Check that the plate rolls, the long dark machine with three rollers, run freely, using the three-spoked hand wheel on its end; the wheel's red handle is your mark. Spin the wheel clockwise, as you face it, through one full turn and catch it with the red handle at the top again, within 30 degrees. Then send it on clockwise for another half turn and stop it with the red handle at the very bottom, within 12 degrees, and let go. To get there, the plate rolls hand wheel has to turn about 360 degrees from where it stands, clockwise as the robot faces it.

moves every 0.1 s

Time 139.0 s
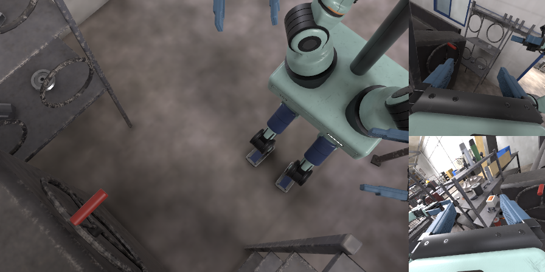C573 R522650353498507400404529504094e598641411 L578665292403512522520484597094e683651336

hold
R500502500e500503505 L500502500
R500508501e500509514 L501508501e498504502
R501516501e500519523 L501516501e497510504
R501524502e500527527 L501524502e496517504
R501530501e499532528 L501531501e496522503
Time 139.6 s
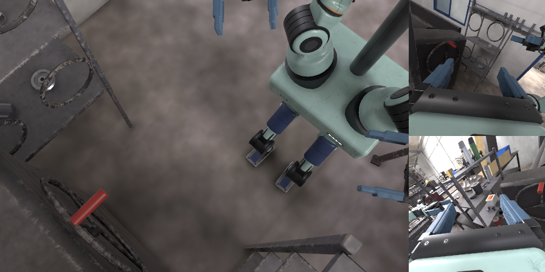C573 R522654353498507400404529504094e598646417 L578670292403512522520484597094e682653337

R501532501500500500500e498533525 L500532500500500500500e496524501
R500532499e497531521 L499532499e496524500
R499530499e497530517 L499530499e497524500
R499528499e497529514 L499528499e498524501
R500527500e498529513 L500526500e498524501
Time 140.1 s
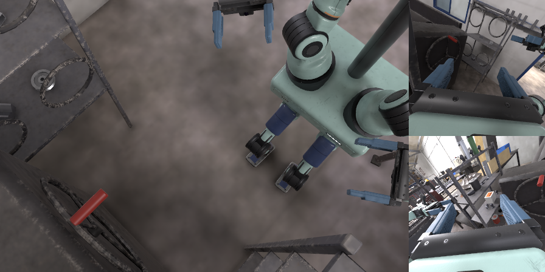C573 R522667353498507400404529504094e597658425 L578682292403512522520484597094e681663337

R499526500e498528512 L500526499e498524501
R499527499e498528512 L500527499e498524501
R499527499e497528511 L499528499e498524500
R500528500e498529511 L499528500e498524500
R500527500e498529512 L499527500e498525501
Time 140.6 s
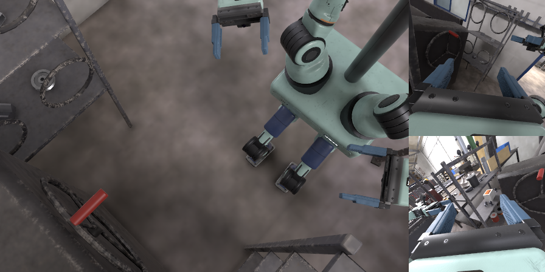C573 R522678353498507400404529504094e596670430 L578693292403512522520484597094e680673337

R500525500e498530512 L500524500e498525502
R500519500e498528511 L500518500e498523503
Re498520510 Le498515503
L500504500
hold
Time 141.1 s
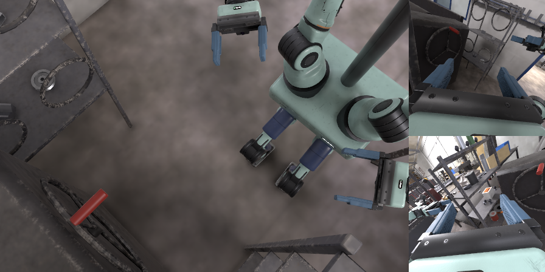C573 R522684353498507400404529504094e595680434 L578700292403512522520484597094e679681338

hold
hold
hold
L500501500
R498501497500501501500
R492501491501502503500
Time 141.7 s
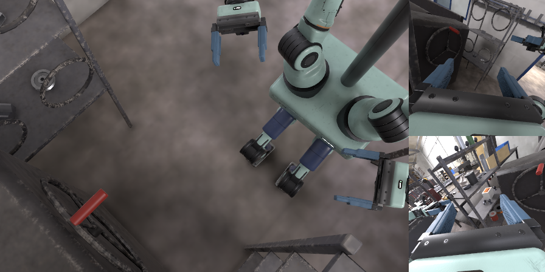C573 R522685352497507400404528505094e595680434 L578700292403512522520484597094e679680338

R484502482503504505500
R473504471506506508500
R464507460508508511500
R455509450509509514500e467485472
R449513442510510516500e460485467
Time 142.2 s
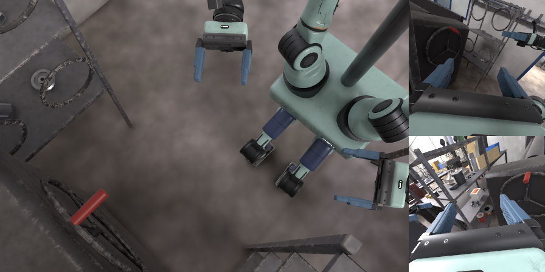C573 R509687338487515402402514515094e587676428 L578700292403512522520484597094e679680338

R445516435510511517500e454487463
R443519430510512517500e448491463
R443522429509512517500e444495463
R444524430508513516500e440501464
R446526435507513514500e438506466
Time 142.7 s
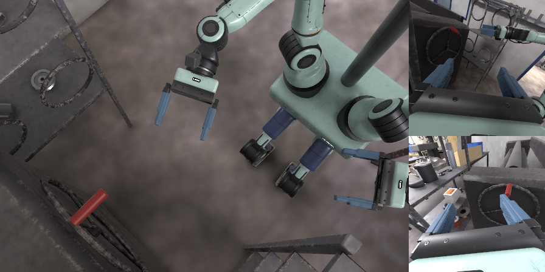C573 R487695310467522408406489531094e566672413 L578700292403512522520484597094e679680338

R450527441506513511500e438512470
R453527450506513508500e440516474
R457526460505514505500
R460524470505514502500
R464522479504513500500e454523487
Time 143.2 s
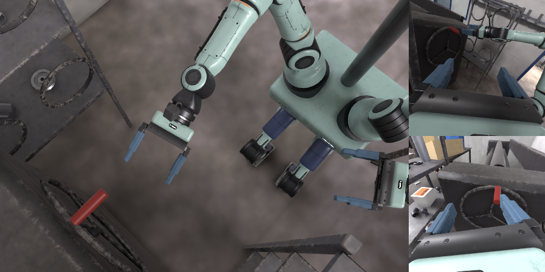C573 R469706292450526418414477546094e542678402 L578700292403512522520484597094e679680338

R469520486504511498500e460523490
R474517493504510497500e466521494
R480514497503508497500e474517497
R486510499502505497500
hold
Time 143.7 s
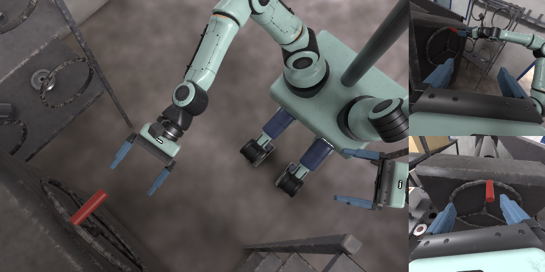C573 R460712289441531425419478554094e529686400 L578700292403512522520484597094e679680338

hold
hold
hold
R486504495504504499474
R472509490508508498500
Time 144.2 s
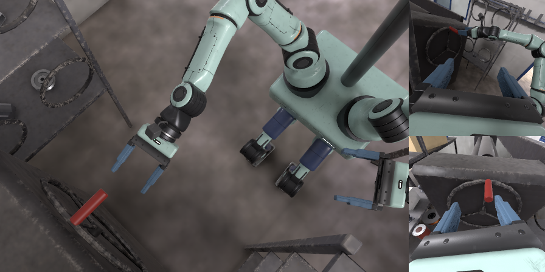C573 R458712289440533427420478556068e528687399 L578700292403512522520484597094e679680338

R460516484512512496500
R455522480514513494500
R456526477514512494500
R458527476512511495500
R463526477508507497500
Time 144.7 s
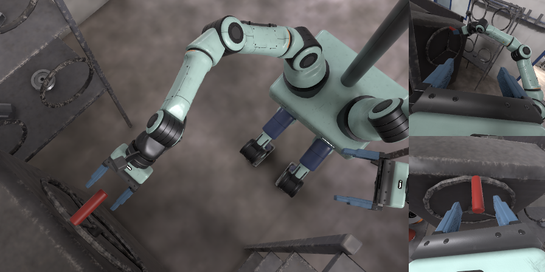C573 R440721280433549445428473563068e515704381 L578700292403512522520484597094e679680338

R470522480
R477516484
R484511489500501501500
R490506493
hold
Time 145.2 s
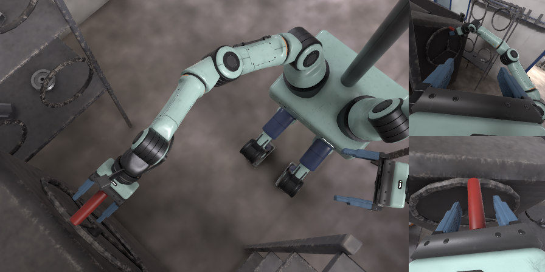C573 R433727275432551448429471564068e514715366 L578700292403512522520484597094e679680338

hold
hold
hold
R500500500500500500460
R500500500500500500460
R500500500500500500460
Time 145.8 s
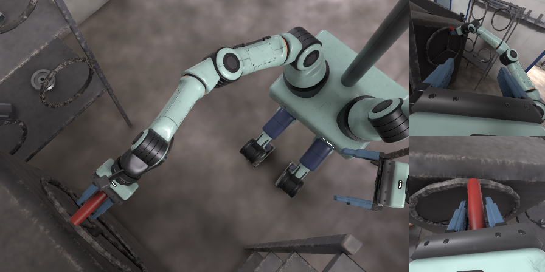C573 R433727275432551448429471565030e514716365 L578700292403512522520484597094e679680338

R500500500500500500462
hold
hold
R495500504
R486501512500500502500
R474504523501500503500
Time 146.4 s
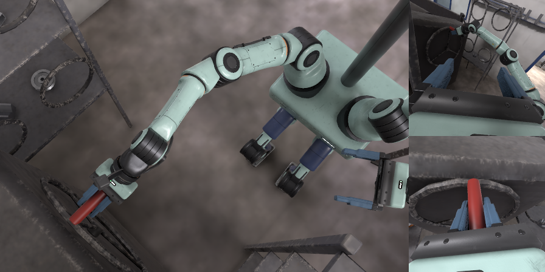C573 R431727276431550447429471565030e514716366 L578700292403512522520484597094e679680338

R461508535502499505500
R453516542503499506500
R448524547504499508500
R448533547505499508500
R449542546506500508500
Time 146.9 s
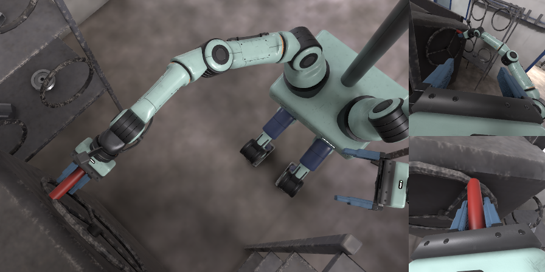C573 R416733290428546448431464563031e508720374 L578700292403512522520484597094e679680338

R452550543507500507500
R456557540507500506500
R462563535507500506500
R467568531507500505500
R473572525506501505500
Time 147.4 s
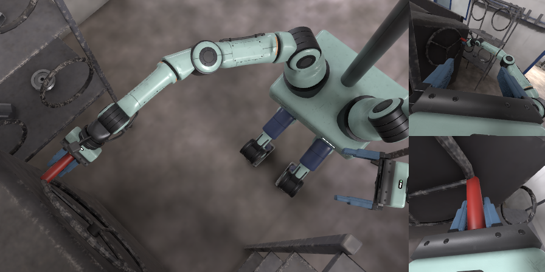C573 R398756306424544451435453560030e501731380 L578700292403512522520484597094e679680338

R479576520506501504500
R486578514505501503500
R493580507
R500580501503501501500
R507579494502501500500
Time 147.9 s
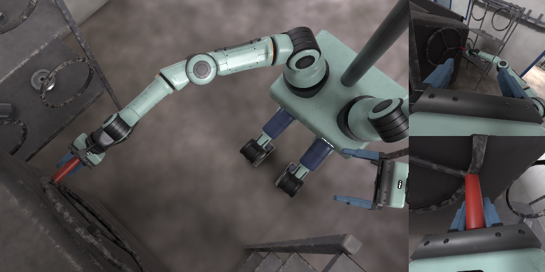C573 R393786310423544455437449558031e499745380 L577700292403512522520484597094e679680338

R515577487501501498500
R522574480499501496500
R528570473497501494500
R534565468496501493500
R540560462496501491500
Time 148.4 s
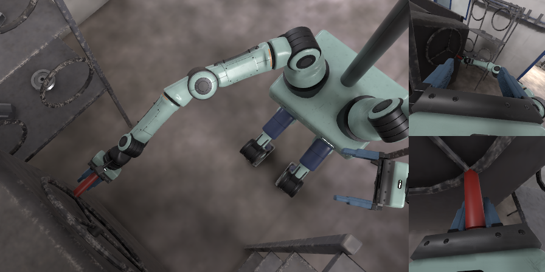C573 R402814303426549455434456561030e501759375 L578700292403512522520484597094e679680338

R545554458496501490500
R550546453496501489500
R554539450496502489500
R558530447497502489500
R560522445498502490500e515509474
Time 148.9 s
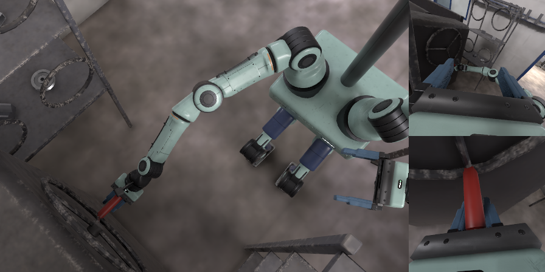C573 R422831286433557453430471565030e505767367 L578700292403512522520484597094e679680338

R561511445499501491500e514504475
R561502444500501492500e516499472
R560492446502501493500
R558482446502501495500
R556472448503500496500
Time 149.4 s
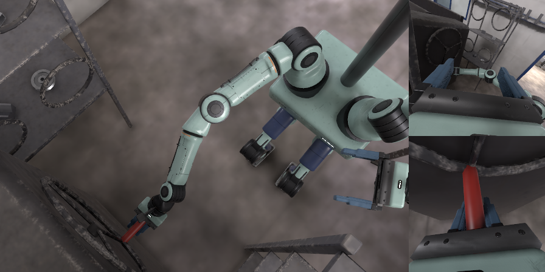C573 R445830266439564454428479566030e511766357 L578700292403512522520484597094e679681338

R553463451503500497500
R548455454503501498500
R544447458503501499500
R539440463
R534434467502499501500
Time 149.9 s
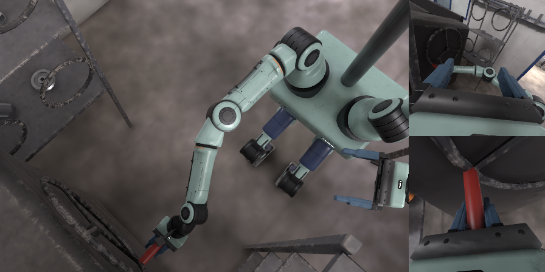C573 R463812250441567456428479566031e518757347 L578700292403512522520484597094e679681338

R527430473
R521426478501500502500
R515422484500500503500
R508420490
R501419497498500503500
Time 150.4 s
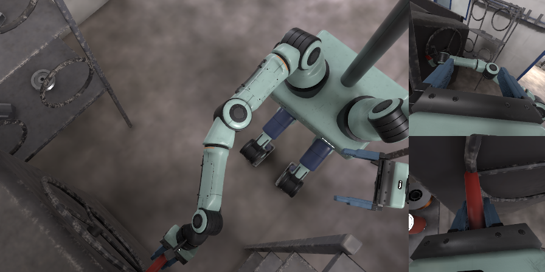C573 R470787243440566456428478566030e523743342 L578700292403512522520484597094e679681338

R495419503498499504500
R488421509497499504500
R481423515497499505500
R474425521496498505500
R467429527496498505500
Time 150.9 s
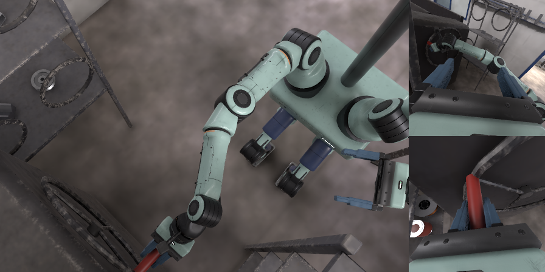C573 R466754246437561452428478566030e523730345 L578700292403512522520484597094e679681338

R460435533497498505500
R454442538497499506500
R449451543498499506500
R444460547499499506500
R442469549500499506500
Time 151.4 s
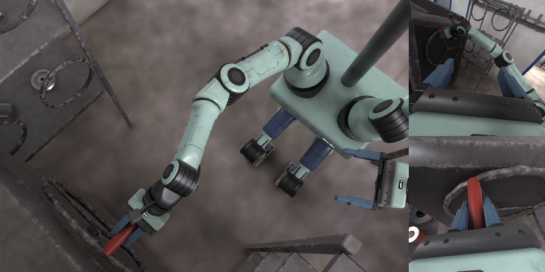C573 R450732260435555448428477565030e518720355 L578700292403512522520484597094e679681338

R443478548500499507500
R449487542501499506500
R458494534501499506500
R470498524
R480500514
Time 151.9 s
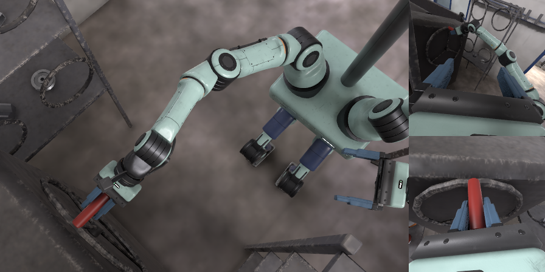C573 R434727274432551447429472565030e513719365 L578700292403512522520484597094e679681338

R489501507
hold
hold
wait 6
R494502502
R487503509501500502500
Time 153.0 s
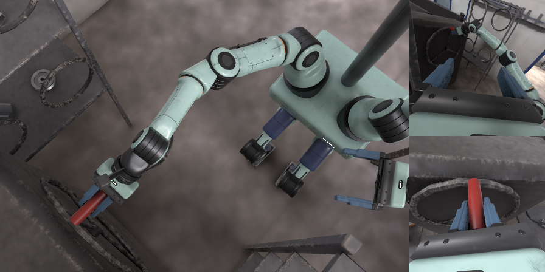C573 R433727275432551447429472564030e512719366 L578700292403512522520484597094e679681338

R477504517501500503500
R465508529502500505500
R456514537503499506500
R450522543504499507500
R447530545505499507500e482522523
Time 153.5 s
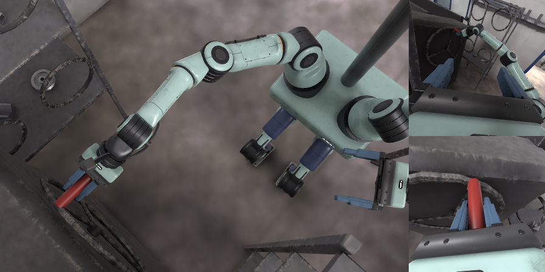C573 R420730287429547448430466563030e508721372 L578700292403512522520484597094e679681338

R447539545505500508500
R450547543506500508500
R454555540507500507500
R459561536507500506500
R465565531507500505500
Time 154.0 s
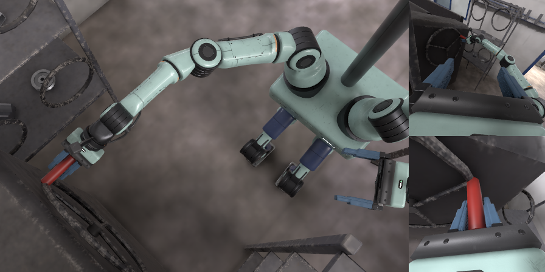C573 R402748302425544451434455561030e501731381 L578700292403512522520484597094e679680338

R470570527506500504500
R476574522506501504500
R481577517506501504500
R488578510505501503500
R495579505
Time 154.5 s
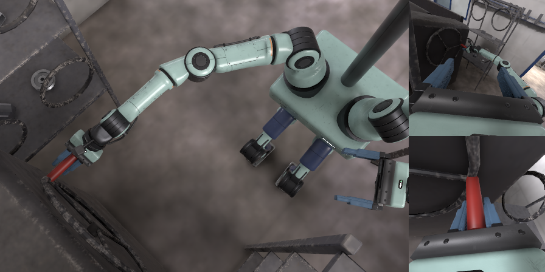C573 R394773310423543454437449558030e498745383 L578700292403512522520484597094e679680338

R502579498503501499500
R509578492501501498500
R516576486500501496500
R523573480498500495500
R529570473498501493500
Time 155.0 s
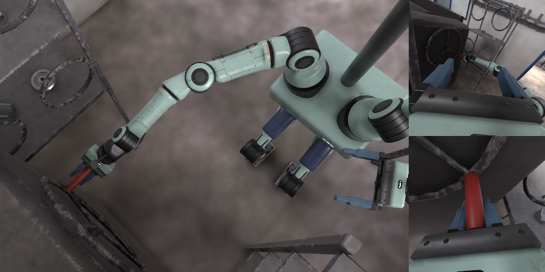C573 R398805306424547454435453559030e499759379 L578700292403512522520484597094e679680338

R535564468496501492500
R541558463496502491500
R546551459496502490500
R550544455496502489500e514524480
R553536452497501489500
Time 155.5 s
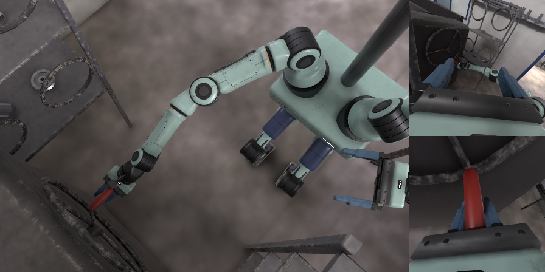C573 R415827292430555453431466564030e503770372 L578700292403512522520484597094e679680338

R553527452497501490500
R550518454498501492500
R543510461499501494500
R534505469500501496500
R522502480
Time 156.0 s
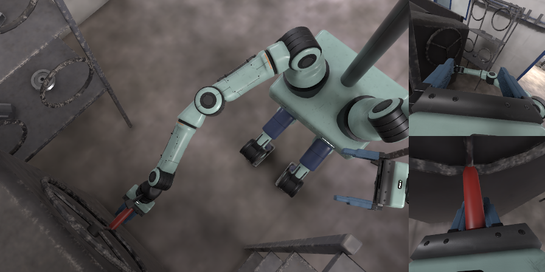C573 R431833278436560453429476566030e508773365 L578700292403512522520484597094e679680338

R513501488501500499500
R506500494
hold
hold
hold
R503500498501499501540
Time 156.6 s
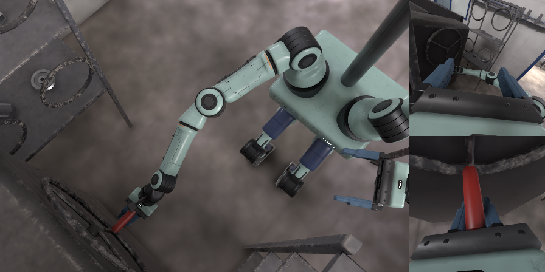C573 R433833276437561453429477566030e508773364 L578700292403512522520484597094e679680338

R505499500501499501540
R508496505501500501536
R511492514
R520484523
R528476532
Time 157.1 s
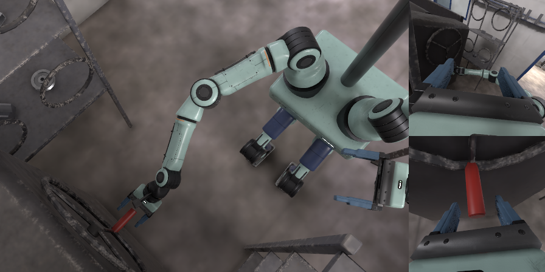C573 R437831279436561453429476566075e504771371 L578700292403512522520484597094e679680338

R536470540
R540467544e481474562
R540468544e487477558
R537471539
R527479529
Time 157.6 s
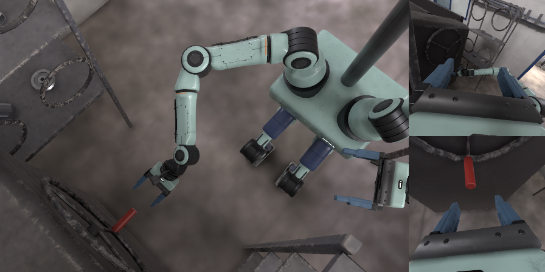C573 R452819295436561453429476566075e497762395 L578700292403512522520484597094e679680338

R515488516
hold
hold
hold
hold
